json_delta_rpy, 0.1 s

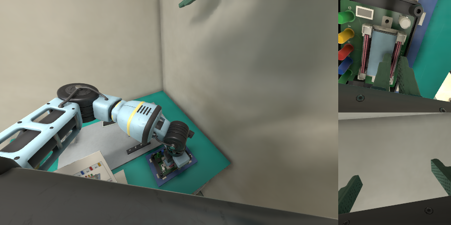R 632 53 1461, 76 56 -33, -17 -33 -93, 110. L 322 10 905, -2 -2 -100, -78 -62 3, 13. Base. Camera 127 11 1418, 69 9 -71, 14 -99 0

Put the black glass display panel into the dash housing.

{"left": {"position": {"x": -0.3, "y": 0.9, "z": 8.7}}}
